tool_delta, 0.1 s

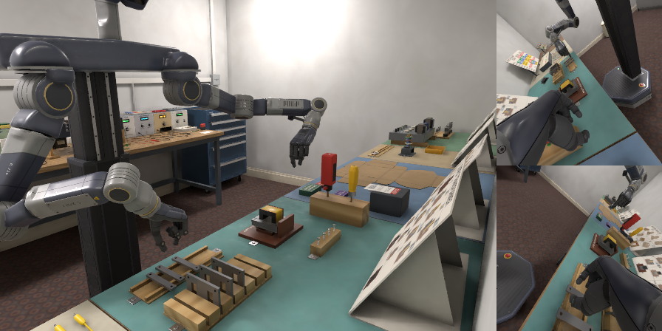R -211 412 774, 2 100 4, 61 -4 79, 12, tips 15 28 124, 15 65 125, 6 44 74, -10 40 66, -22 39 60. L 185 315 1228, -3 100 -3, 61 4 79, 15, tips 15 -26 125, 15 -68 126, 6 -43 74, -10 -40 66, -21 -39 60. Base. Camera 479, 0 25 97, 100 2 0

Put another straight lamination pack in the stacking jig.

R500487507500500500501t500500500i500500500m500500500r500500500l500500500 L500500500500500500499t500500500i500500500m500500500r500500500l501500500 B500500500
